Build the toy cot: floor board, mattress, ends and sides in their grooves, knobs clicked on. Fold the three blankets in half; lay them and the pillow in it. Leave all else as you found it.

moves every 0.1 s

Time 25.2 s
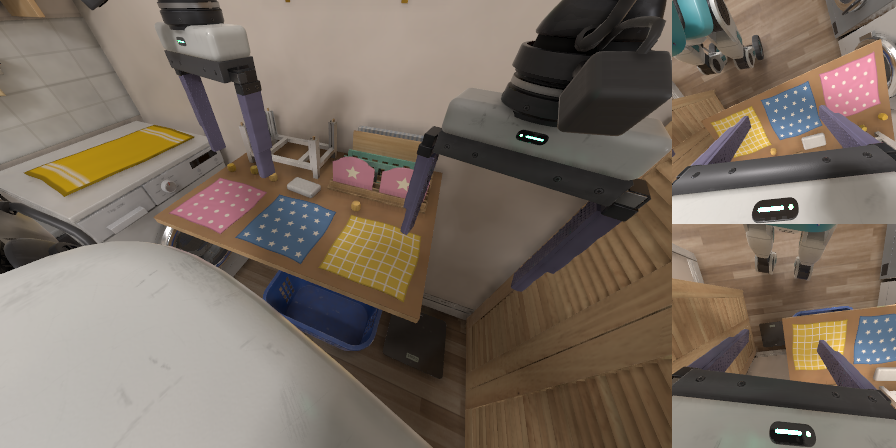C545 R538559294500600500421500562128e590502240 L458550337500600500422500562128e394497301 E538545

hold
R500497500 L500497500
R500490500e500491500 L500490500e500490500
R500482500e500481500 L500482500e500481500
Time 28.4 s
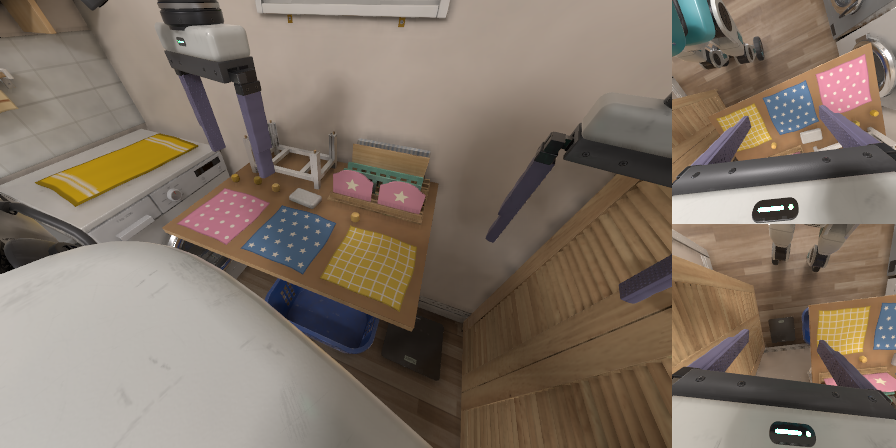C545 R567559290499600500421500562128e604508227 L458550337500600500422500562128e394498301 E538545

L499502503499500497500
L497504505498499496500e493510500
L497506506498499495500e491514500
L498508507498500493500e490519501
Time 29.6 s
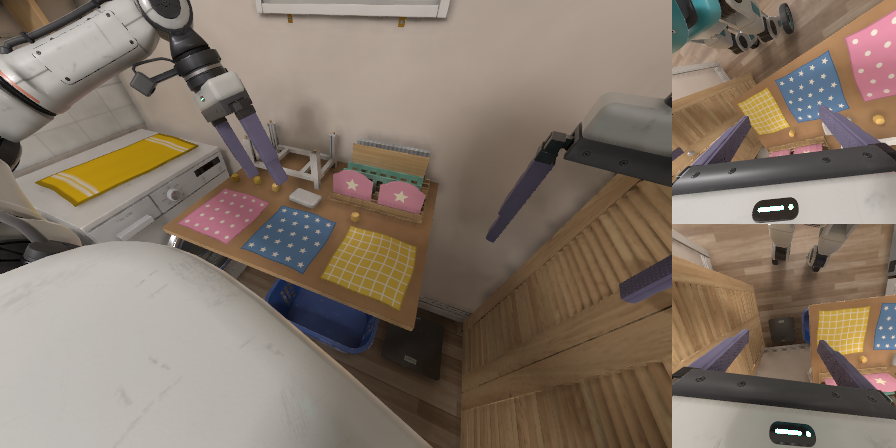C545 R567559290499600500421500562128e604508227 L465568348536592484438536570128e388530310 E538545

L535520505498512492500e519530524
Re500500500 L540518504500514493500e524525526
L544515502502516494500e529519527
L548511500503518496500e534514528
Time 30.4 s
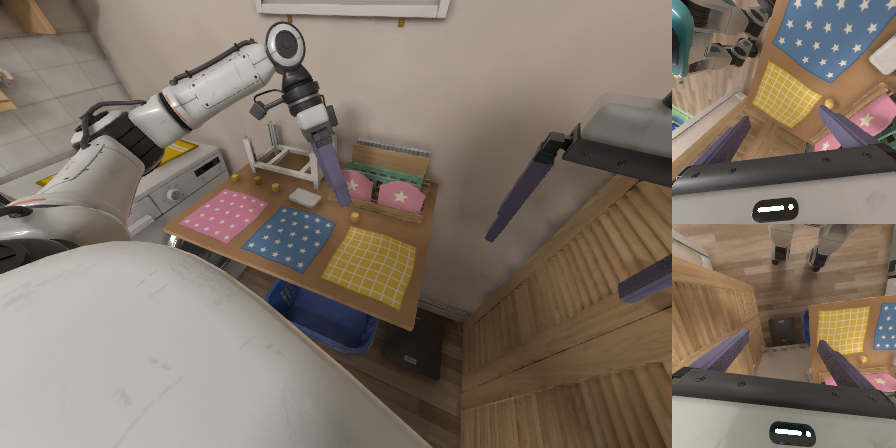C545 R567559290499600500421500562128e604508227 L503577348532591474484532593128e416541332 E538545

L538498498511517504500e538482516
Re500499500 L533496499512516505500e537478512
L529494500513515505500e534474508
L525492503514513505500e532474505
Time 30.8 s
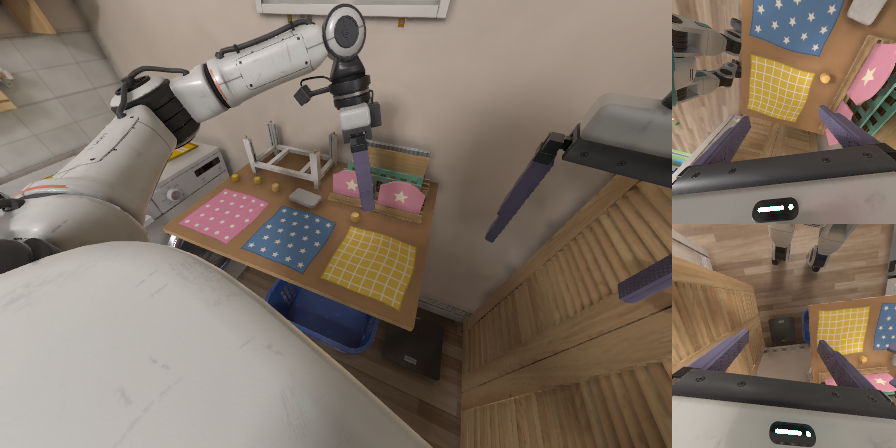C545 R567559290499600500421500562128e604507227 L517575348520597485506514599128e432531338 E538545

L521491505514511506500e529474502
L517491507513510506500e525473499
L513490507512509506500e521474497
L510489507511507505500e517477496
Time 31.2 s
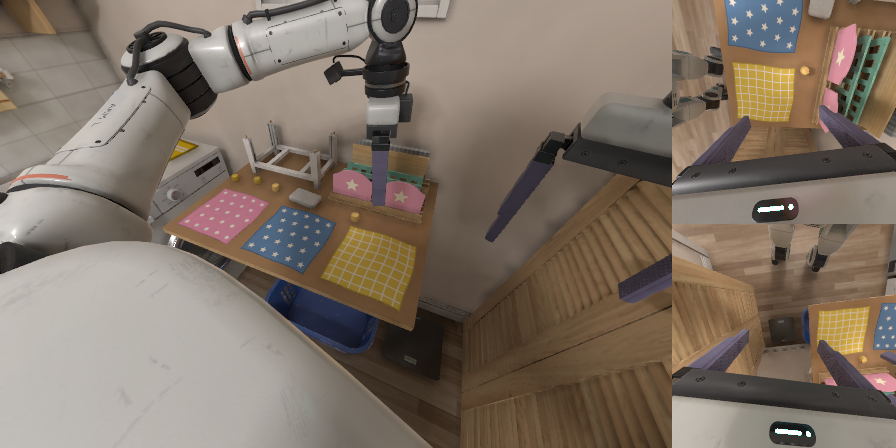C545 R567559290499600500421500562128e604507227 L524571351509600502521496598128e444520338 E538545

L508490507510505504500e513479495
L506491507508504504500e512485496
L504493505506503503500e509489497
L502495503504502502500e504491497
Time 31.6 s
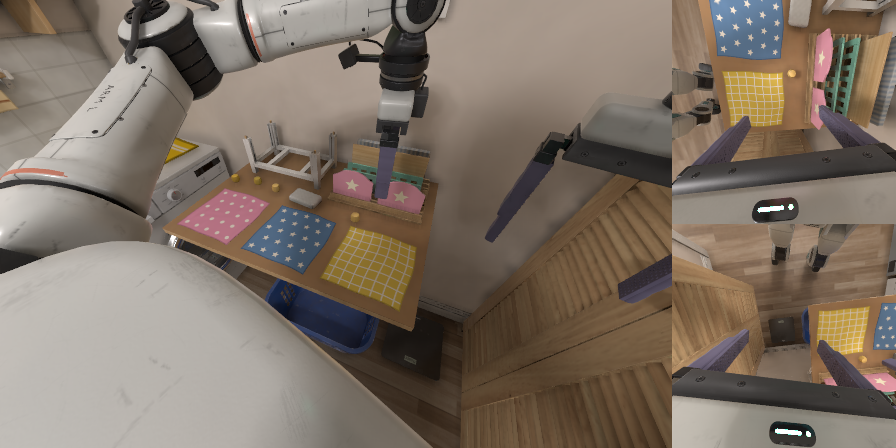C545 R567559290499600500421500562128e604507227 L526568354504599512527487595128e449513336 E538545

L502497501
hold
L500500500500500500500
hold
hold
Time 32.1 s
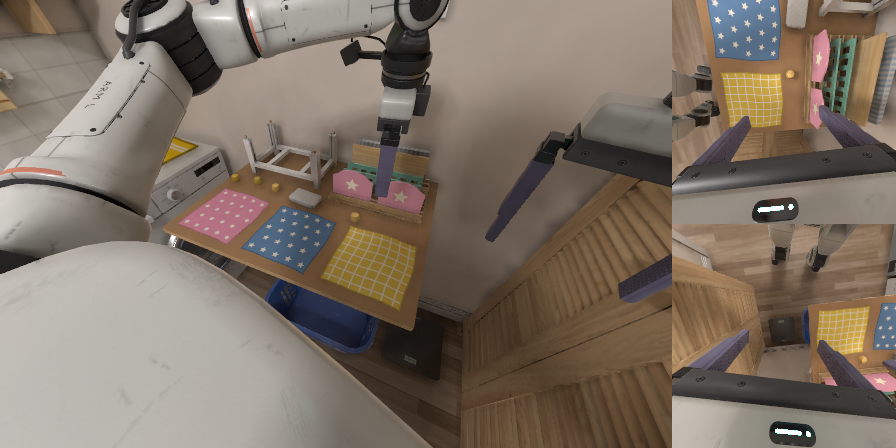C545 R567559290499600500421500562128e604507227 L526567354504599513527486595128e450512336 E538545

B500500502
B500500507
B500500515
B500500525
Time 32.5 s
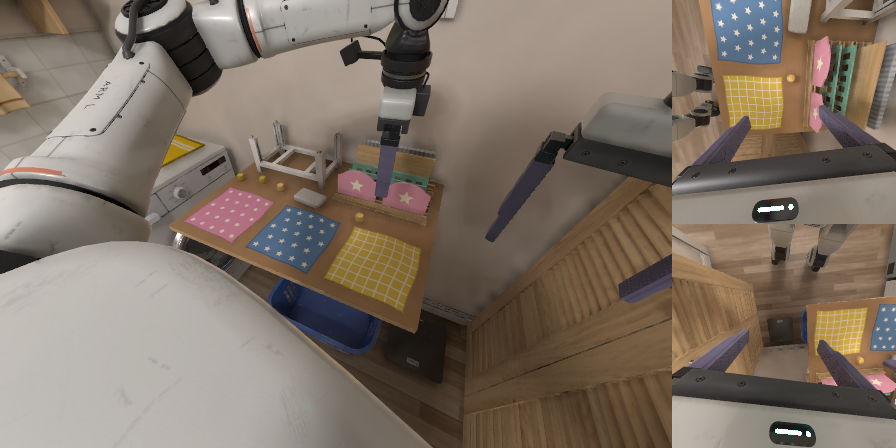C545 R567559291499600500421499562128e604507226 L526567354504599513527486595128e450512336 E538545

L499501501 B500500533
R499500501 B500500541
L499500500 B500500548
B500500555
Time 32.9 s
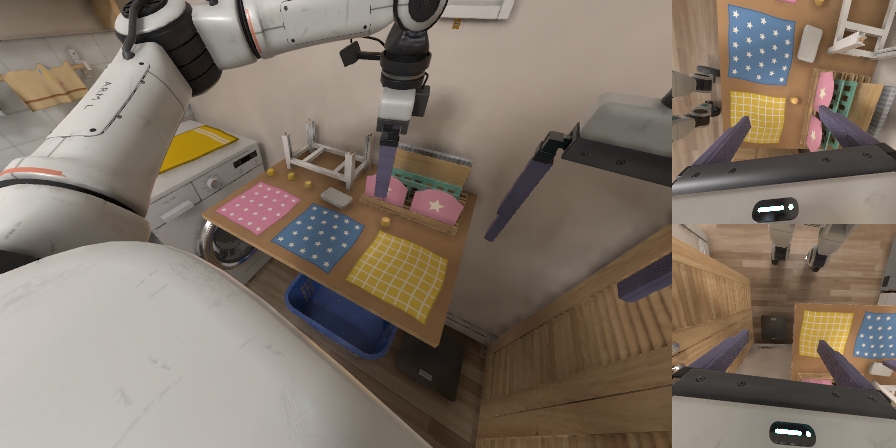C545 R567559291499600500421499562128e604507225 L525567354504599513527486595128e452512337 E538545

B500500561
B500500567
B500500571
L499500500 B500500575
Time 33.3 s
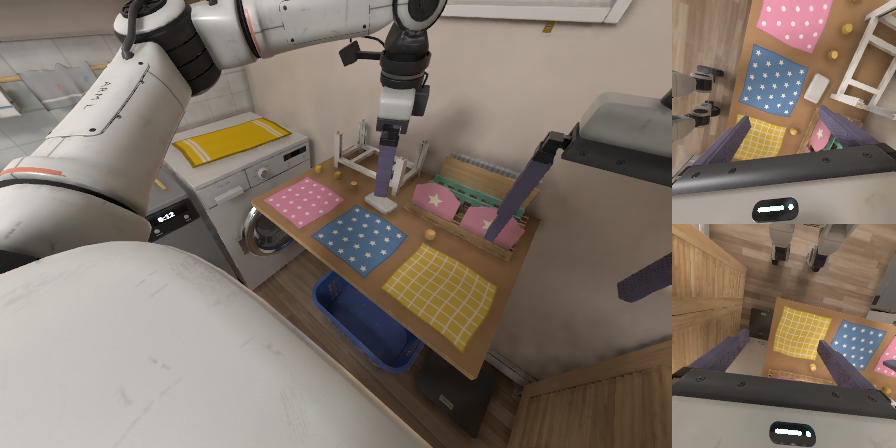C545 R567559291499600500421500562128e604507227 L525567354504599513527486595128e449512336 E538545

B500500578
B500500580
R499500500 B500500580
L500500500 B500500581
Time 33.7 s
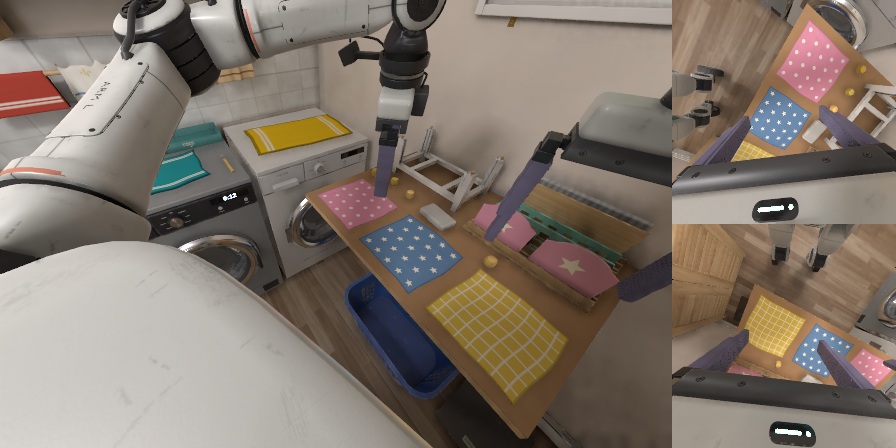C545 R566559291499600500421500562128e604507224 L525567354504599513527486595128e453512337 E538545

B500500580
B500500578
B500500575
B500500572
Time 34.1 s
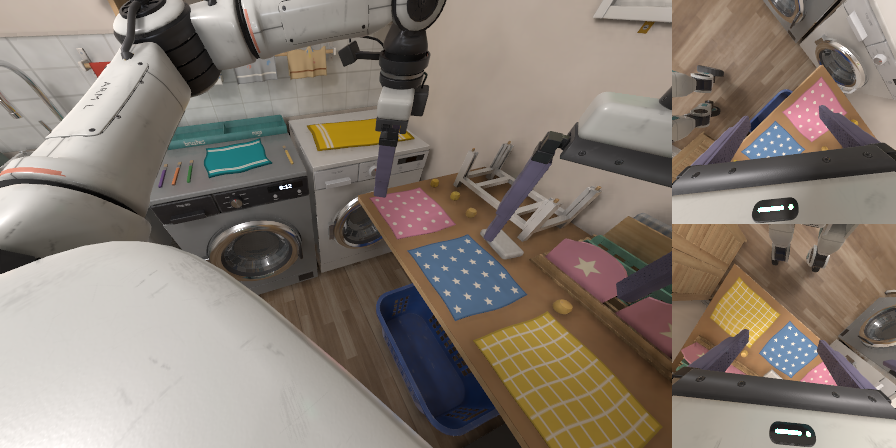C545 R566559291499600500421500562128e604507224 L525567354504599513527486595128e452512337 E538545

B500500568
B500500562
B500500556
R501500500 L501500500 B500500549
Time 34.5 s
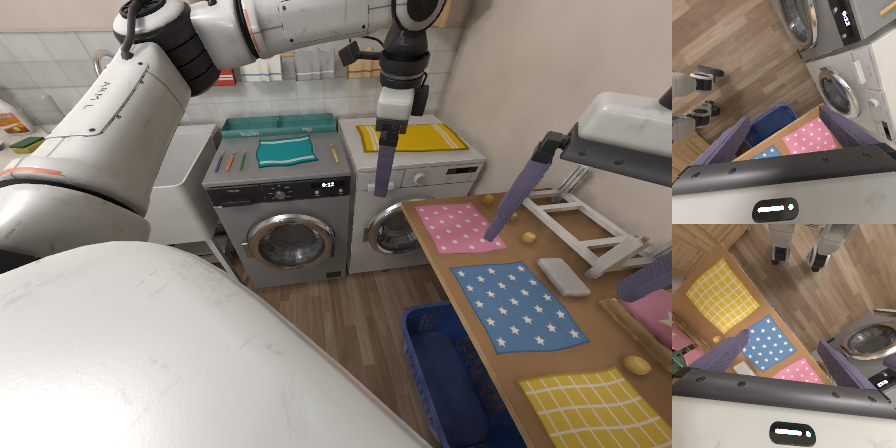C545 R566559291499600500421500562128e604507225 L525567354504599513527486595128e451512337 E538545

B500500542
B500500534
R501500499 L501500499 B500500526
B500500517
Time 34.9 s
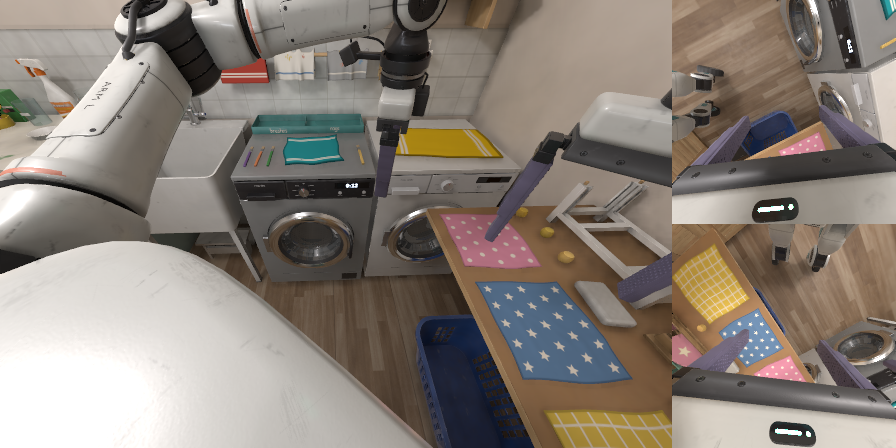C545 R567559291499600500421500562128e604507226 L526567354504599513527486595128e450512336 E538545

B500500509
L501500500 B505500502
B517500500
B532500499
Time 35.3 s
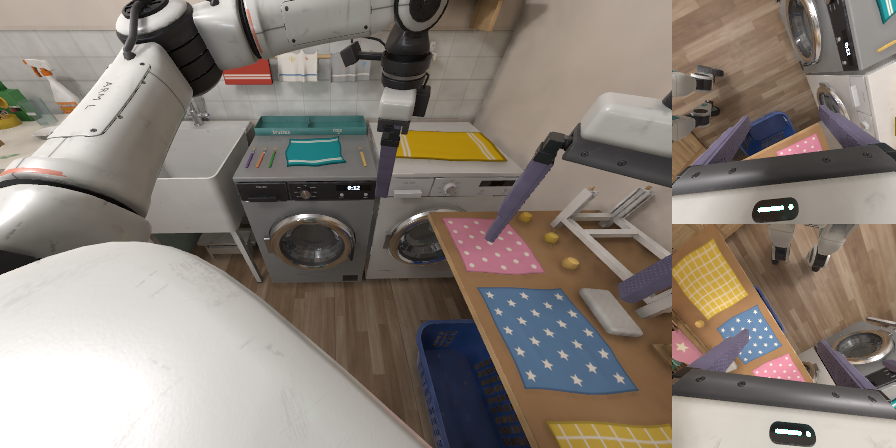C545 R567559291500600500421499562128e603508226 L526567354504599514527486595128e449512335 E538545

B545500500
B553500500
B554500500
B548500499
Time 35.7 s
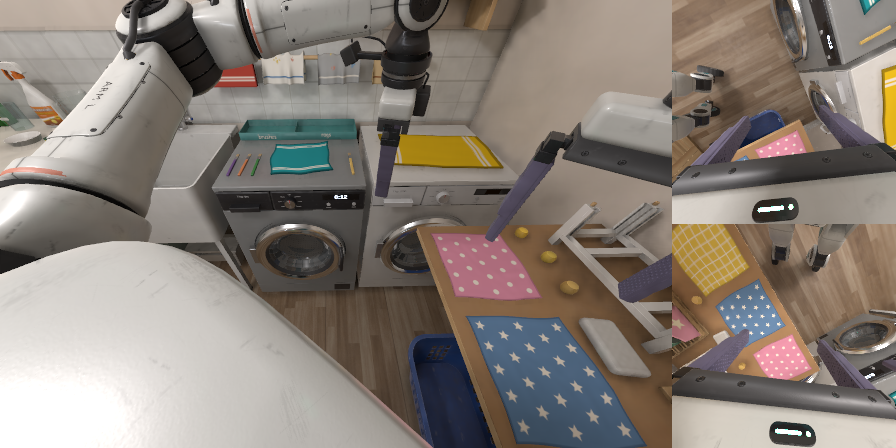C545 R567559291499600500421499562128e602507225 L526567354504599513527486595128e447512333 E538545

B538500500
R499499498 B523500500
B508500498
B501500489
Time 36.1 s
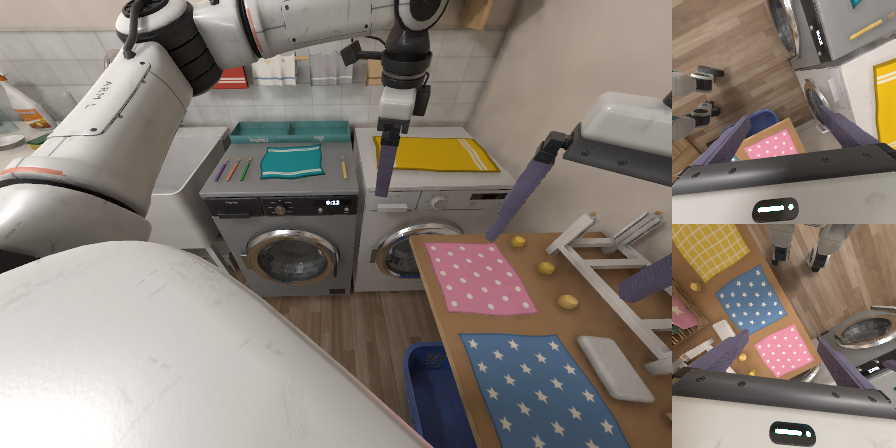C545 R567559290499600500421500562128e604507227 L526567354504599513527487595128e449512335 E538545

B501500476
L502500500 B505500461
B508500448
R502500499 L502500500 B510499438
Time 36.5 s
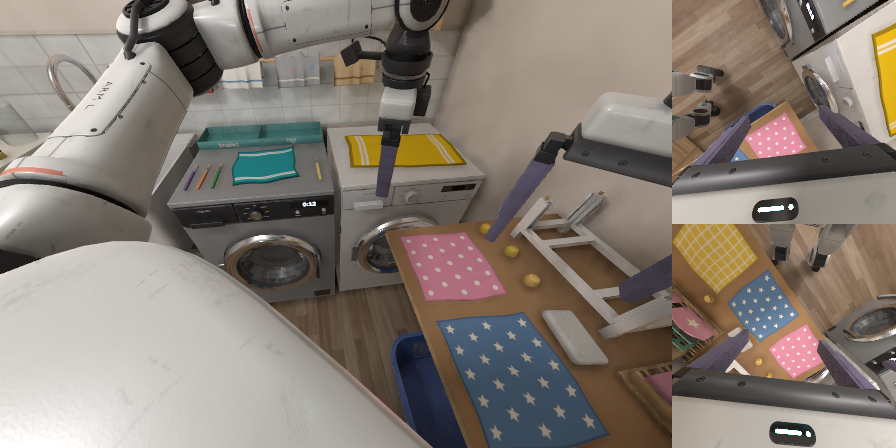C545 R567559290499600500421500562128e603507229 L526567354504599513527486595128e446512334 E538545

B511499432
B511499429
B511500430
L500500500 B510500436
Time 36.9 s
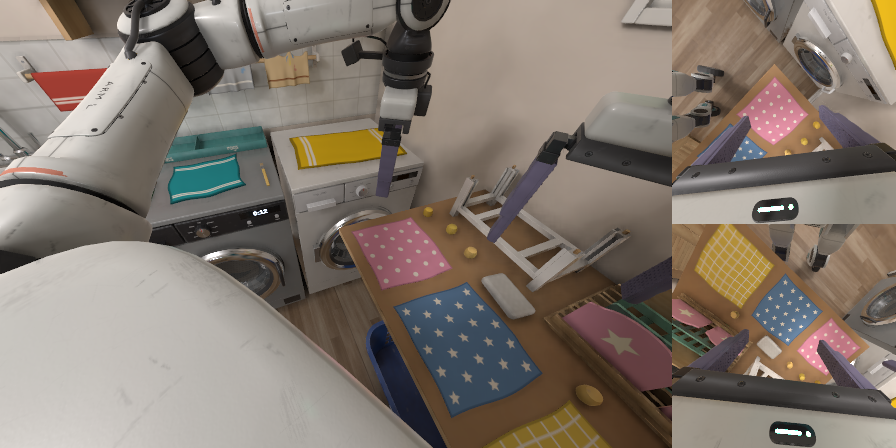C545 R567559290499600500421499562128e603507229 L526567354504599513527486595128e447512334 E538545

B508500445
B506499456
R499500500 B504500469
L499500500 B502500484
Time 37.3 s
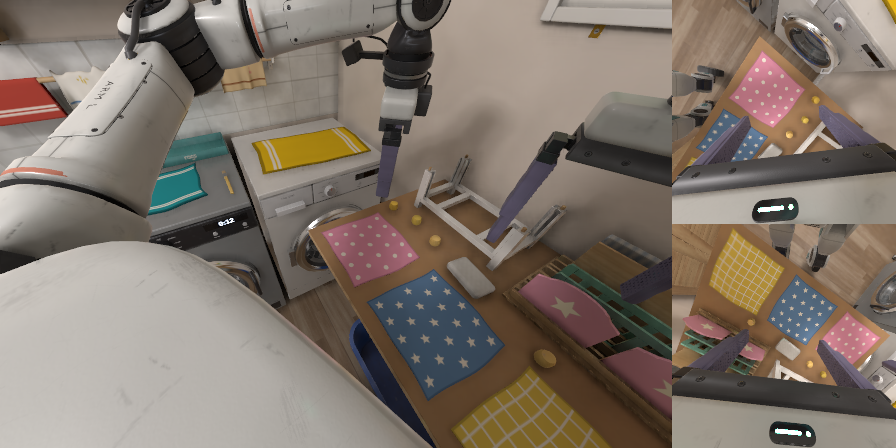C545 R567559290499600500421499562128e604507227 L526567354503599513527486595128e449512336 E538545

R498500502 L497500501
B501500499
B501500497
B501500495
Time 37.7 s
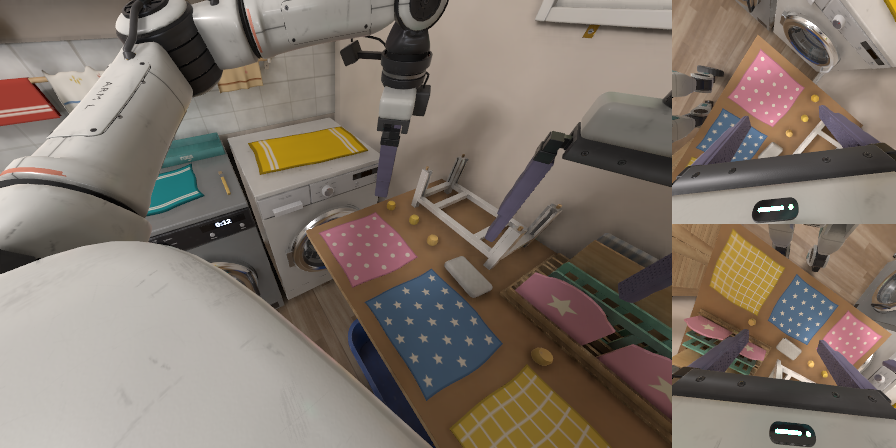C545 R567559291499600500421500562128e604507227 L526567354504599513527486595128e449512336 E538545

B501500494
B501500492
B501500491
B501500490
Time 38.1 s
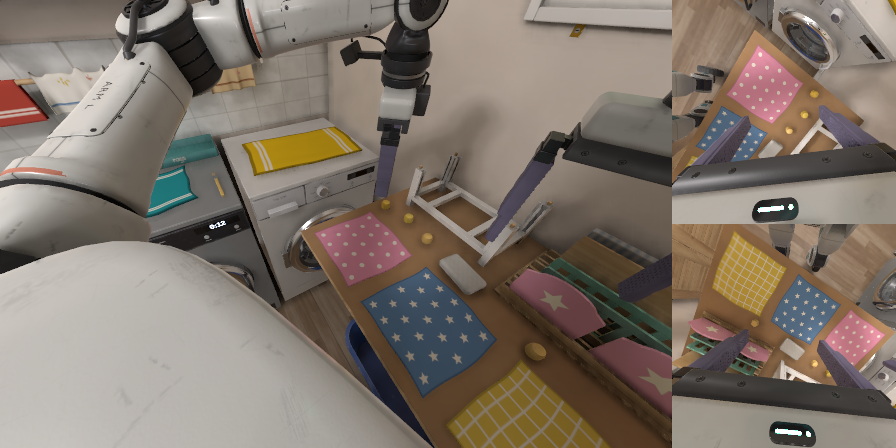C545 R567559291499600500421500562128e604507227 L526567354504599513527486595128e449512336 E538545

B502500489
B502500487
B502500486
B502500486
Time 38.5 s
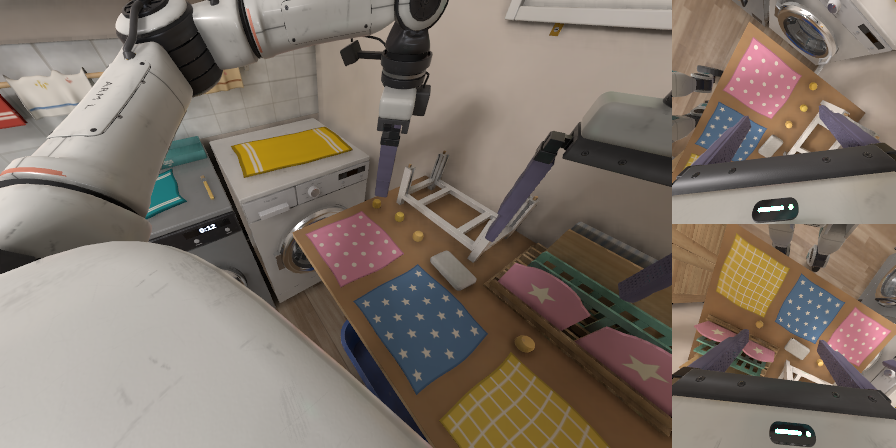C545 R567559291499600500421499562128e604507228 L526567354504599513527486595128e449512335 E538545

B502500485
B502500484
B503500483
B503500483
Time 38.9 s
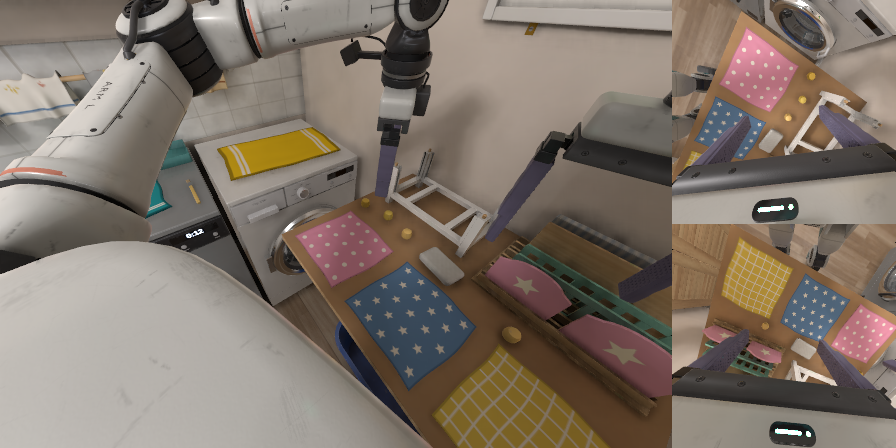C545 R567559291499600500421499562128e604507228 L526567354504599513527486595128e449512335 E538545

B503500483
B502500483
B502500483
B503500483
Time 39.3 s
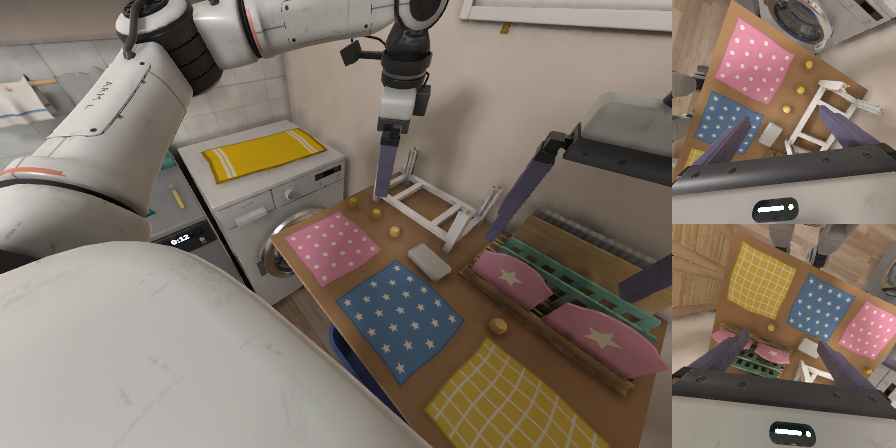C545 R567559291499600500421499562128e604507227 L526567354504599513527486595128e450512336 E538545

B503500483
B502500483
B502500483
L500500499 B502500484
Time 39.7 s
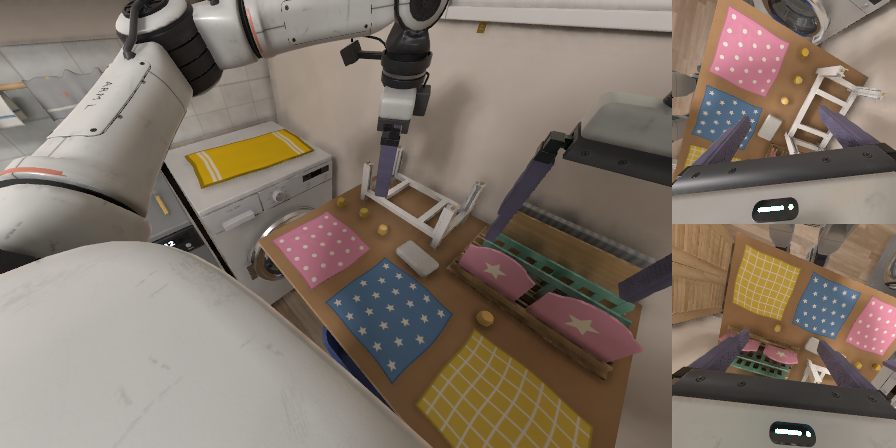C545 R567559291499600500421499562128e604507228 L526567354504599513527486595128e449512336 E538545

B502500485
B502500486
B502500487
B502500488
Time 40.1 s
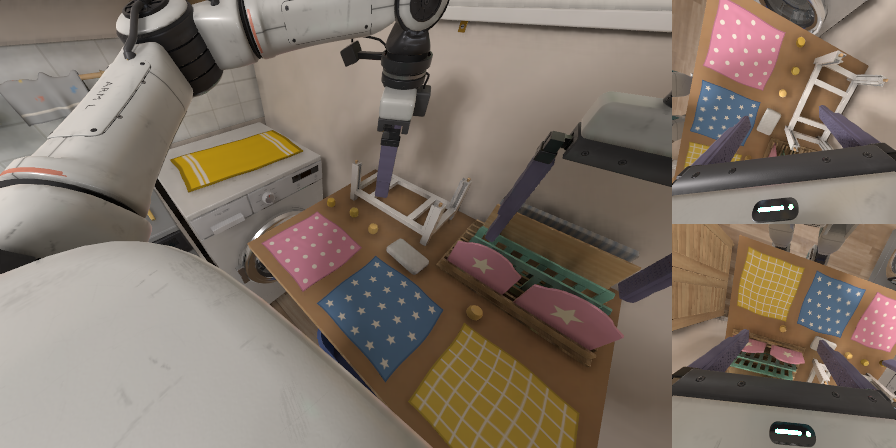C545 R567559291499600500421499562128e604507227 L526567354504599513527486595128e449512336 E538545

B502500489
B502500491
B501500492
B501500493
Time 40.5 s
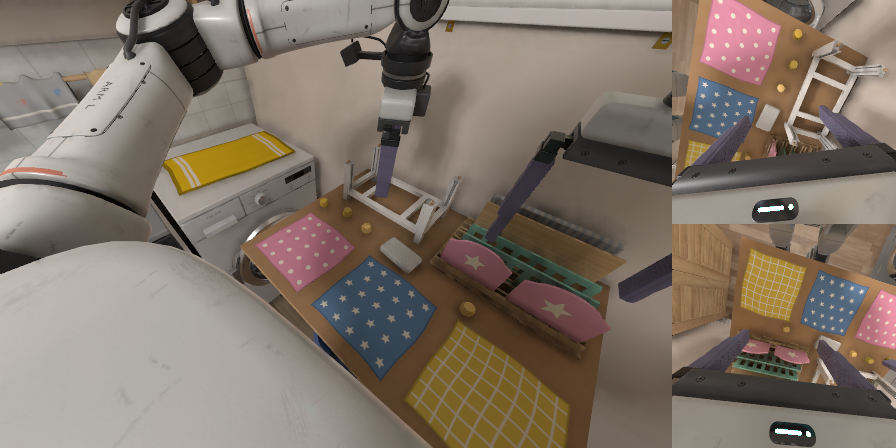C545 R567559291499600500421499562128e604507227 L526567354504599513527486595128e449512336 E538545

B501500494
B501500496
hold
hold
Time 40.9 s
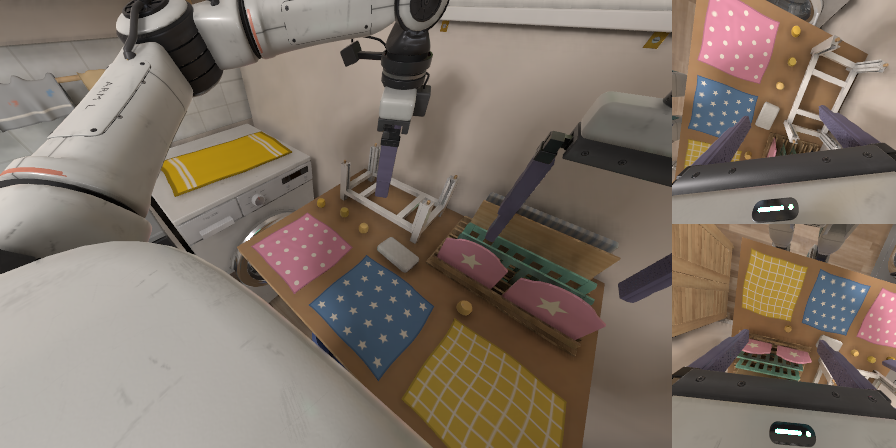C545 R567559291499600500421499562128e604507227 L526567354504599513527486595128e450512336 E538545

hold
hold
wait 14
B500500497
B500500488
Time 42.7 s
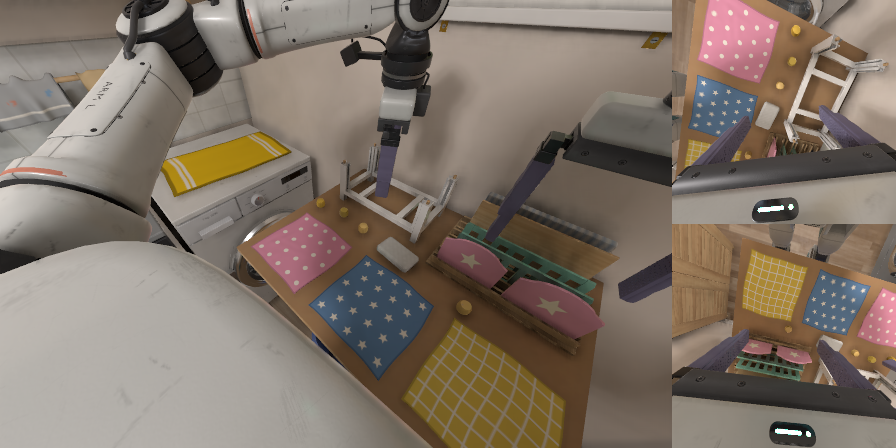C545 R567559291499600500421500562128e604507227 L526567354504599513527486595128e449512336 E538545

B500500476
R501500499 B500500463
L502500499 B500500452
B500500442
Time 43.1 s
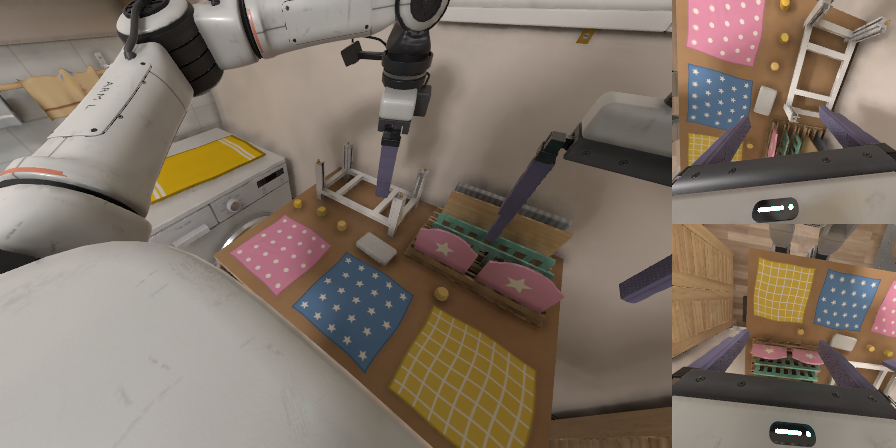C545 R567559290499600500421500562128e604507229 L526567354504599513527486595128e447512335 E538545

B500500435
R501500499 B500500430
B500500426
L501500500 B500500425
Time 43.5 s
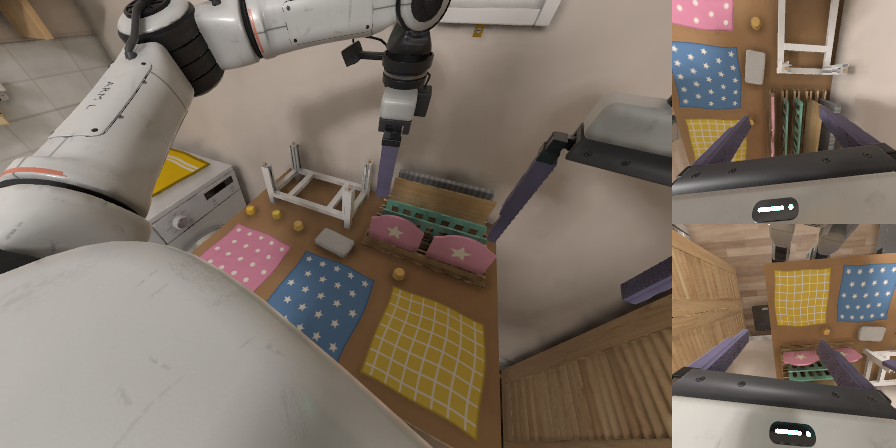C545 R567559290499600500421499562128e604507230 L526567354504599513527486595128e446512335 E538545

B500500426
B500500429
B500500435
B500500443
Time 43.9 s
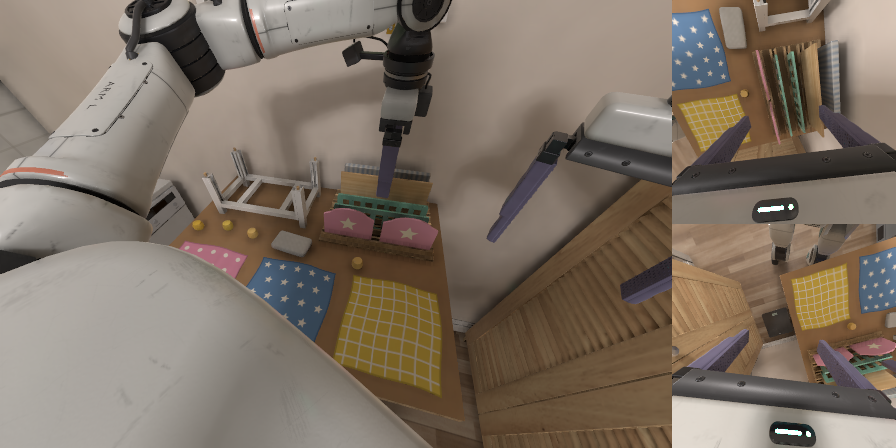C545 R567559290499600500421499562128e604507229 L526567354504599513527486595128e448512335 E538545

L499500500 B500500453
R499500501 B500500464
B500500476
L499500501 B500500488
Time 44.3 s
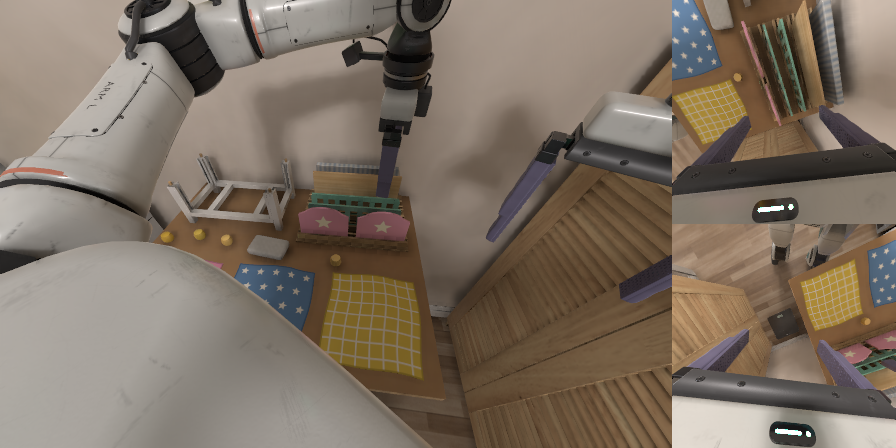C545 R567559290499600500421499562128e604507227 L526567354504599513527486595128e449512336 E538545

R499500501 L498500501
hold
hold
hold
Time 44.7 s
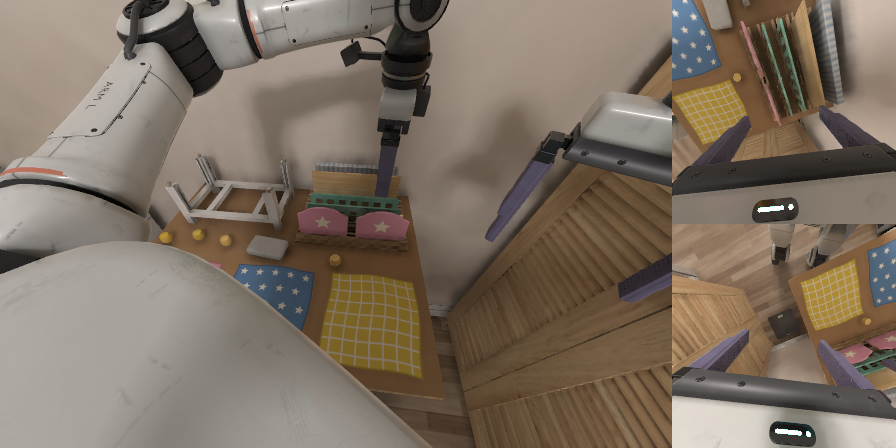C545 R567559291499600500421500562128e604507227 L526567354504599513527486595128e450512336 E538545

L498502504499499500493
L496505510499498500476
L493508517498498501500
L490510522497497501460
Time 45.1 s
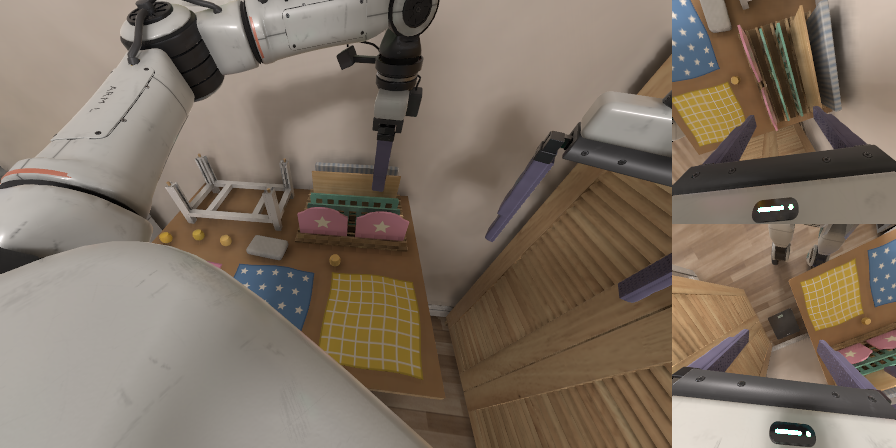C545 R567559291499600500421499562128e604507227 L524570359503599511525489596096e449513336 E538545

L488514528497495501472
L486516533496495501466
L486516534496495500500
L486516533496494500480
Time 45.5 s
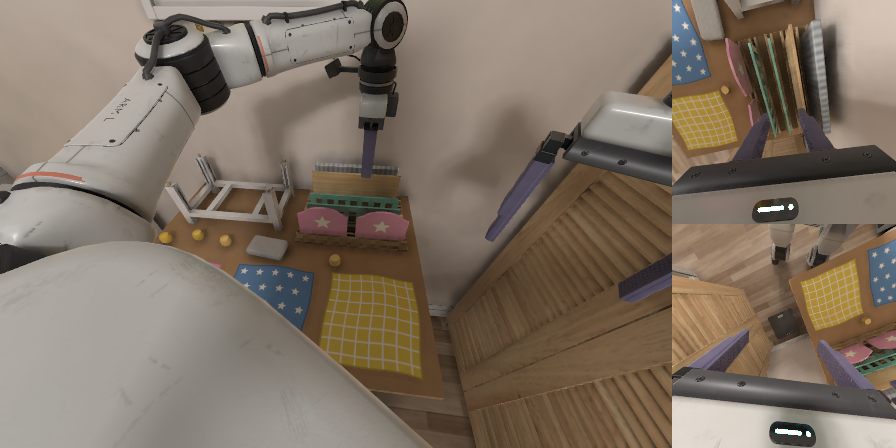C545 R567559291499600500421499562128e604507227 L517577373501600504517496598044e449518338 E538545

L487514530497495501500
L490512525498496501492e510504501
L493509518499497501500e508501500
L495505512499498500500
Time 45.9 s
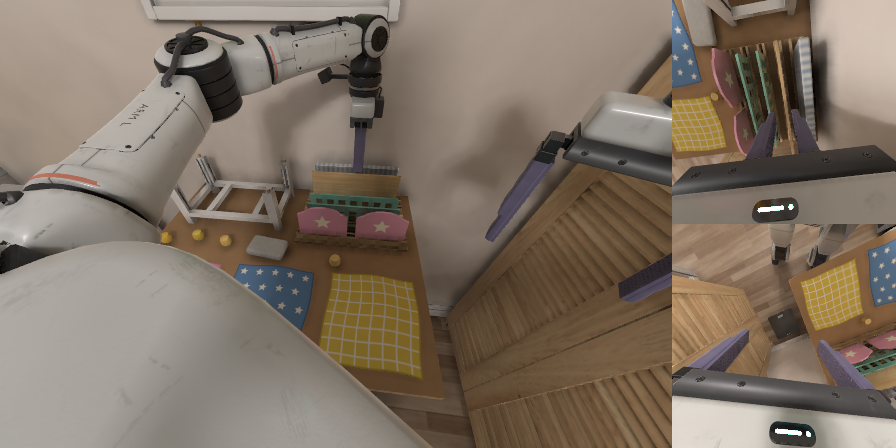C545 R567559291499600500421500562128e604507227 L513581383500600500512500599030e453521338 E538545

L497502506
hold
hold
hold
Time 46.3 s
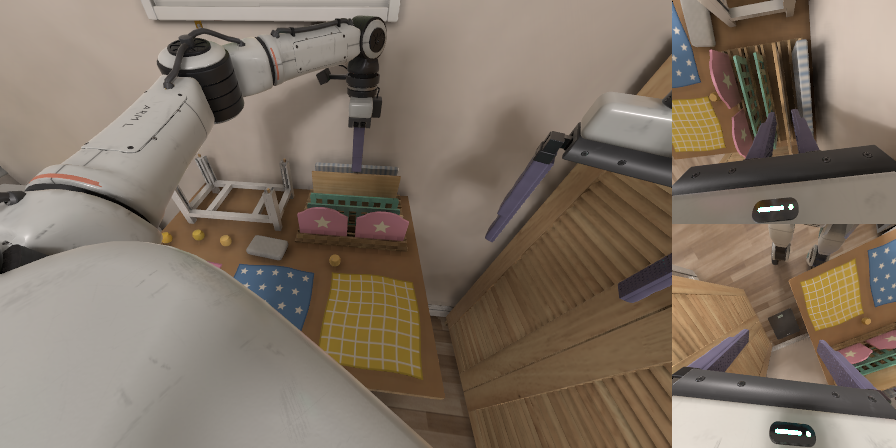C545 R567559291499600500421499562128e604507227 L513582384500600500511500599030e454521338 E538545

L500504500
L500508500500500500497
L500514500
L500518501
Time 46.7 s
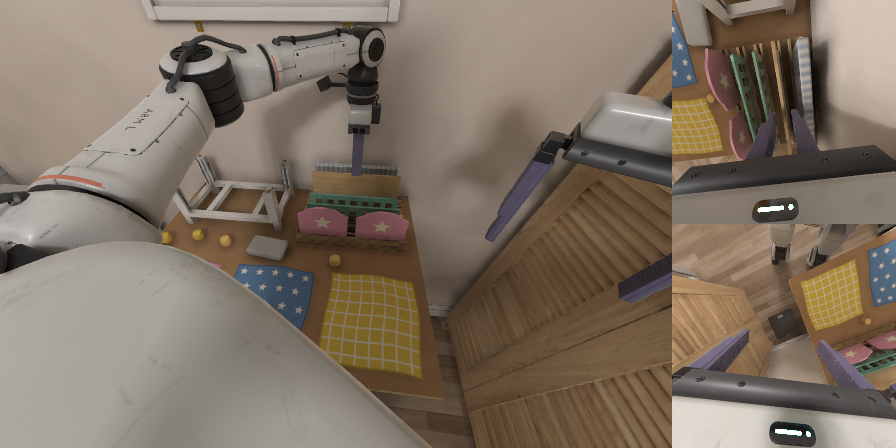C545 R567559291499600500421499562128e604507227 L513586384500600500511500599027e453523339 E538545

L500520501500500500496
L500519500500500500497
L501515500
L500510500
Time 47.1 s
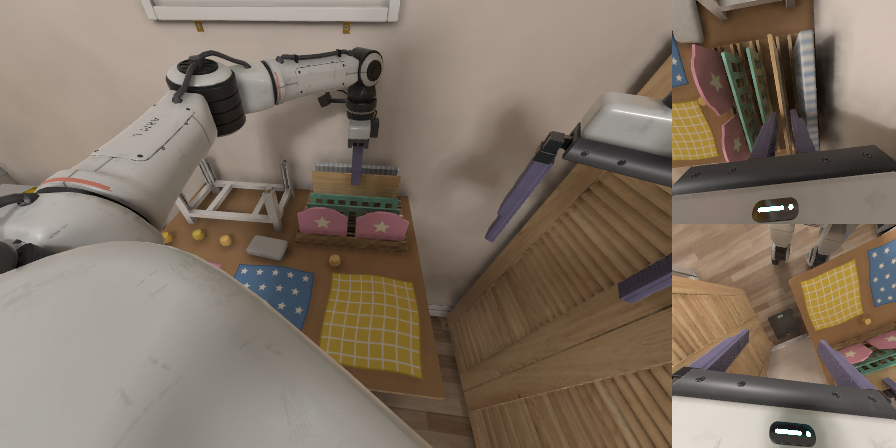C545 R567559291499600500421499562128e604507227 L513594384500600500511500599024e453527339 E538545

L500505500
hold
hold
hold
L500500500500500500476
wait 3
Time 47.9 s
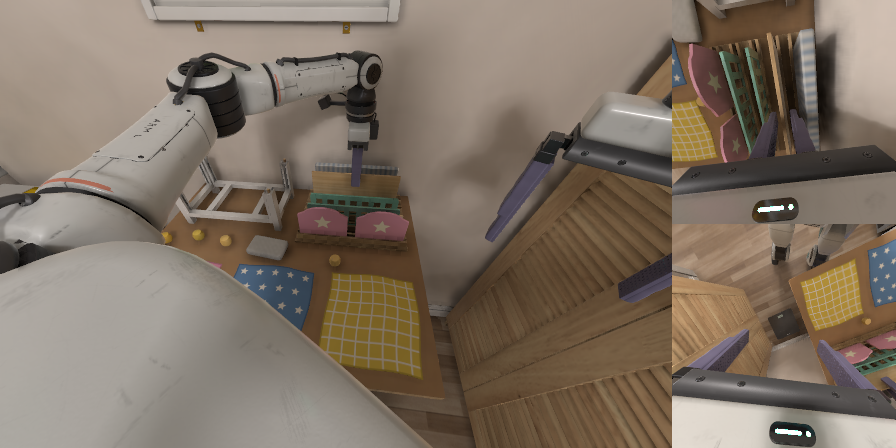C545 R567559291499600500421499562128e604507227 L513594384500600500511500599024e453527339 E538545

hold
hold
hold
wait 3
L500497500
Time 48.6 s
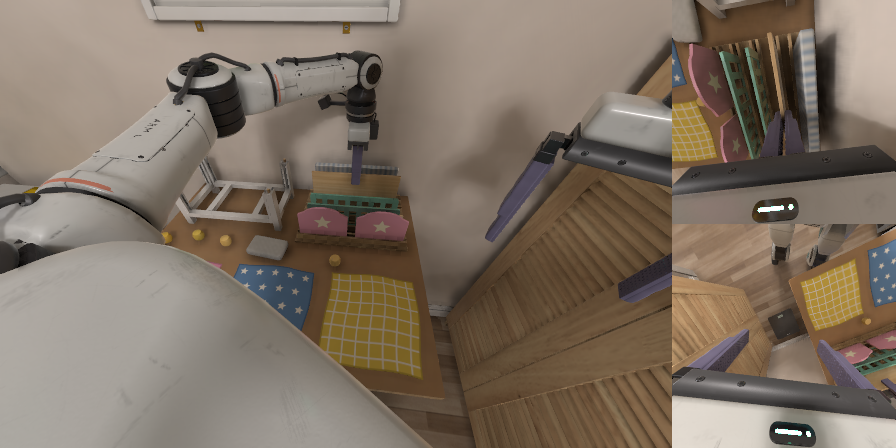C545 R567559291499600500421499562128e604507227 L513594384500600500511500599005e453527339 E538545

L500494500
L500489500
L500486500
L500482500
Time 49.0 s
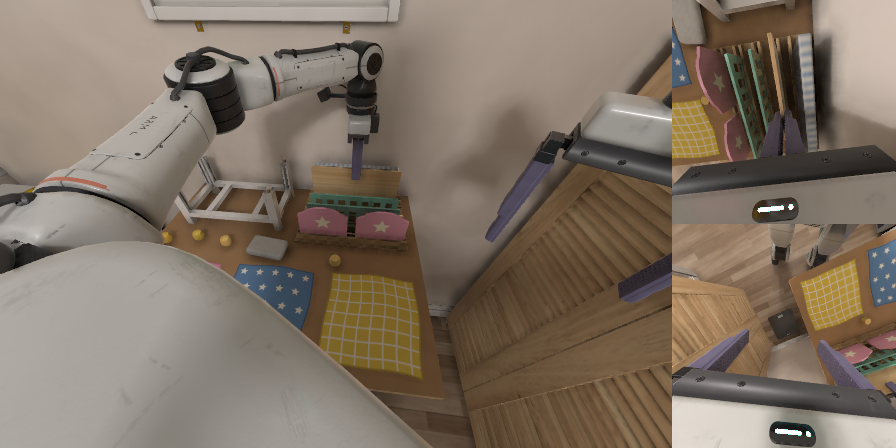C545 R567559291499600500421500562128e604507227 L513590384500600500511500599005e453526339 E538545

L501480500
L501482499
L500485499e502490498
L499489500
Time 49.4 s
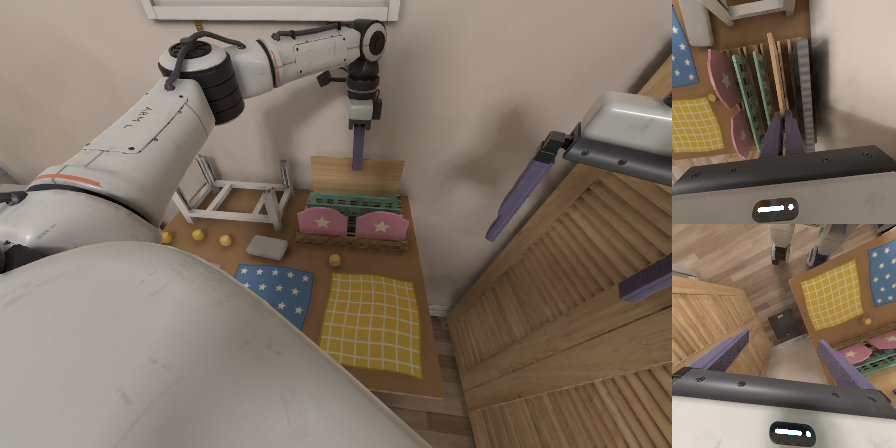C545 R567559291499600500421500562128e604507227 L513583384500600500511500599005e454522338 E538545

L500492501
hold
L500499500
hold
hold
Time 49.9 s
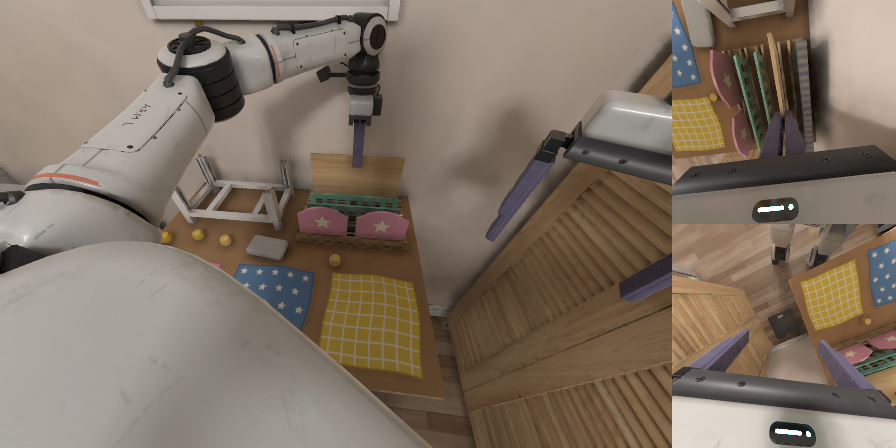C545 R567559291499600500421499562128e604507227 L513581384500600500511500599005e454521338 E538545

L499496499501500500500
L498491498503500500500
L496484497504500500500
L494479497505500499500
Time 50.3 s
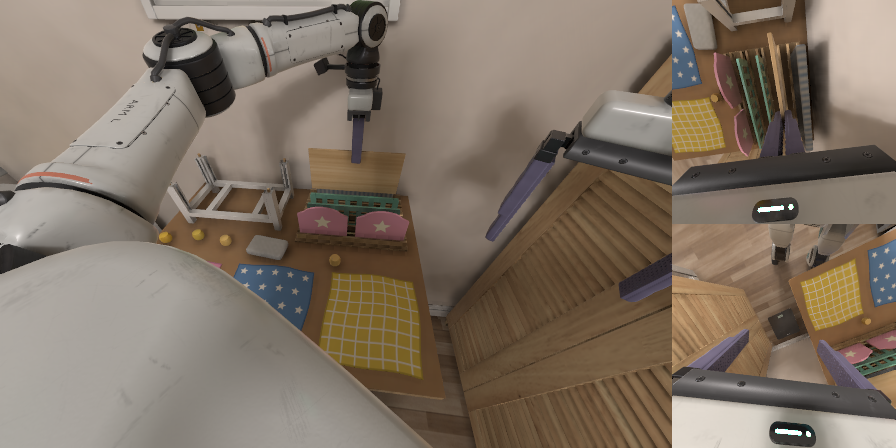C545 R567559291499600500421499562128e604507227 L512576383500600505511495599005e451519338 E538545

L491477496506500499500
L489476494507500499500
L486478493508500499500
L484481493509500499500
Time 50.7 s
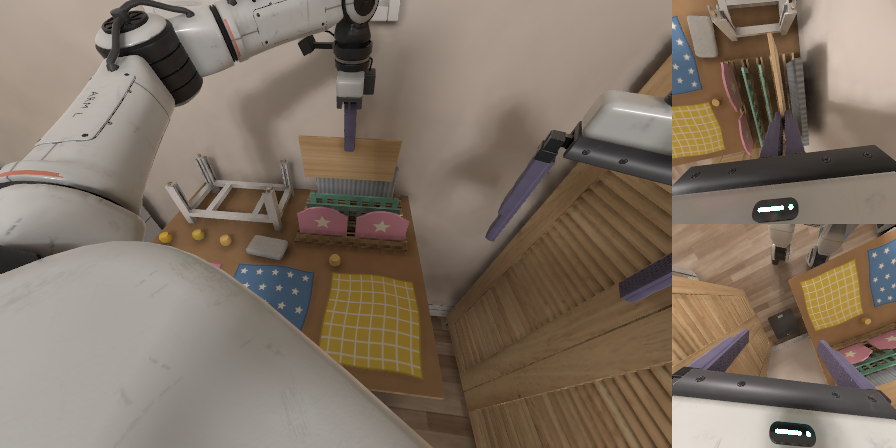C545 R567559291499600500421499562128e604507227 L506566381502599517511483598005e441515337 E538545

L481483493510500499500e469493493
L478485493511500499500
L475487493511500499500
L474490494511500499500
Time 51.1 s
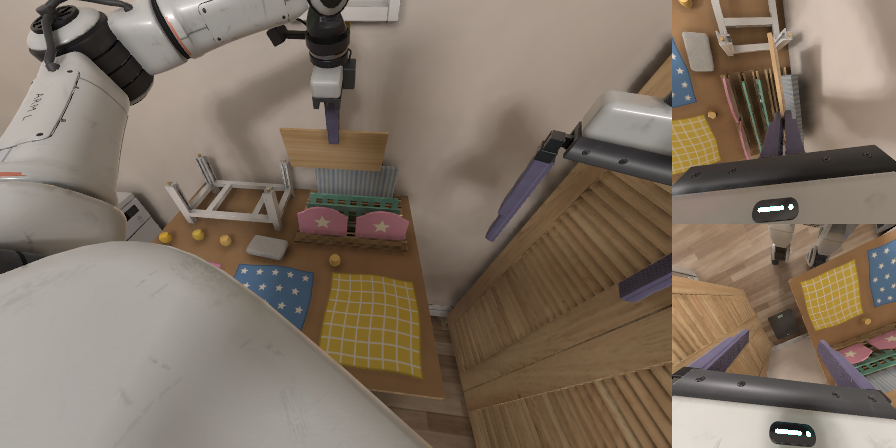C545 R567559291499600500421499562128e604507227 L496560378504594534510466593005e426514333 E538545

L474494496510500499500
L474498498508500500500
L472500499507500500500
L471500500507500499500
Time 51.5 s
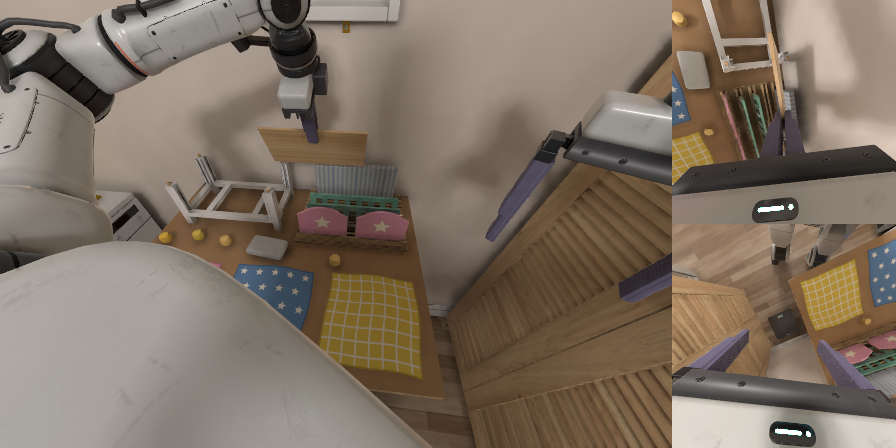C545 R567559291499600500421499562128e604507227 L486559377505589545510455589005e412519329 E538545

L471501501506500499500
L470502501506500500500
L470502501506499500500
L470502501507499500500
